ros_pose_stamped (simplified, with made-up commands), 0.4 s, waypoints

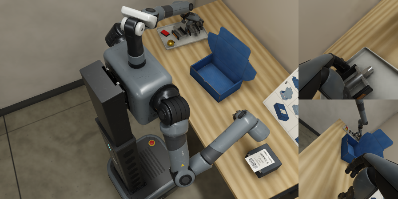R 391 -322 952, 17 3 -99, 36 93 9, 50, tips 17 14 124, 27 80 125, 6 80 125, -16 80 121. L 708 420 819, 1 -2 -100, -95 31 -1, 88, tips 17 6 123, 28 -99 125, 6 -99 124, -13 -40 67. Base. Camera -283 -660 2219, 27 47 -84, 83 -55 -5
right_pose: {position: {x: 0.3906, y: -0.3220, z: 0.9517}, orientation: {x: 0.188, y: 0.979, z: 0.030, w: 0.079}}
right_gripper: {position: 0.0501}
right_thumb: {thumb_x: 0.0169, thumb_y: 0.0136, thumb_z: 0.1236}
right_index: {index_x: 0.0266, index_y: 0.0801, index_z: 0.1249}
right_middle: {middle_x: 0.0056, middle_y: 0.0801, middle_z: 0.1249}
right_ring: {ring_x: -0.0156, ring_y: 0.0804, ring_z: 0.1208}
left_pose: {position: {x: 0.7078, y: 0.4204, z: 0.8191}, orientation: {x: 0.589, y: -0.808, z: 0.010, w: 0.003}}
left_gripper: {position: 0.0878}
left_thumb: {thumb_x: 0.0170, thumb_y: 0.0056, thumb_z: 0.1233}
left_index: {index_x: 0.0283, index_y: -0.0987, index_z: 0.1250}
left_middle: {middle_x: 0.0056, middle_y: -0.0986, middle_z: 0.1242}
left_ring: {ring_x: -0.0131, ring_y: -0.0399, ring_z: 0.0668}
base: {forward: 0.0000, left: 0.0000, turn_left: 0.000}

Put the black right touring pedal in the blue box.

right_pose: {position: {x: 0.3920, y: -0.3211, z: 0.9514}, orientation: {x: 0.188, y: 0.979, z: 0.030, w: 0.078}}
right_gripper: {position: 0.0505}
right_thumb: {thumb_x: 0.0170, thumb_y: 0.0135, thumb_z: 0.1236}
right_index: {index_x: 0.0270, index_y: 0.0803, index_z: 0.1249}
right_middle: {middle_x: 0.0056, middle_y: 0.0800, middle_z: 0.1249}
right_ring: {ring_x: -0.0159, ring_y: 0.0802, ring_z: 0.1208}
left_pose: {position: {x: 0.7067, y: 0.4205, z: 0.8152}, orientation: {x: 0.589, y: -0.808, z: 0.006, w: 0.009}}
left_gripper: {position: 0.0767}
left_thumb: {thumb_x: 0.0170, thumb_y: -0.0006, thumb_z: 0.1234}
left_index: {index_x: 0.0283, index_y: -0.0947, index_z: 0.1250}
left_middle: {middle_x: 0.0056, middle_y: -0.0923, middle_z: 0.1251}
left_ring: {ring_x: -0.0131, ring_y: -0.0399, ring_z: 0.0672}
